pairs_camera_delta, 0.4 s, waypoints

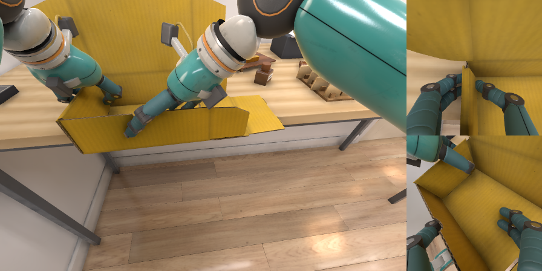R -81 -33 306, -64 43 64, 49 -41 77, 95, tips 0 -61 144, 12 53 147, -12 50 145. L -217 -75 357, -10 23 97, 99 -3 11, 10, tips 0 9 142, 12 -19 145, -12 -17 144. Base. Head -8 44. Camera 1024, 0 -72 -69

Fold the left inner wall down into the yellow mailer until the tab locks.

R: position x=+0 y=+11 z=+11 rotation rx=-3.5 ry=+0.8 rz=+1.2 grip=-4 thumb thumb_x=+0 thumb_y=+7 thumb_z=+1 index index_x=+0 index_y=+0 index_z=+0 middle middle_x=+0 middle_y=+5 middle_z=+2 | L: position x=-2 y=-1 z=+1 rotation rx=+1.4 ry=+11.9 rz=-12.1 grip=-10 thumb thumb_x=+0 thumb_y=-15 thumb_z=-7 index index_x=+0 index_y=+21 index_z=-7 middle middle_x=+0 middle_y=+12 middle_z=-4 | base forward=+0 left=+0 turn_left=+0.0
